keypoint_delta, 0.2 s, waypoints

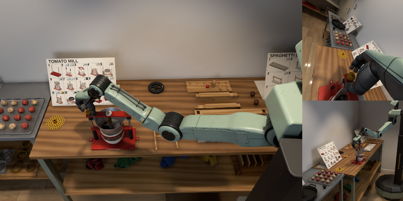R -328 901 813, -1 100 0, -77 0 64, 46, tips 19 23 149, 30 88 149, 8 88 150, -13 49 76. Base. Camera 1948, -1 72 70, 100 2 0

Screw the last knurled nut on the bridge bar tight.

R500500500496500503503500497t500502500i500500500m500500500r500499504 B500500500
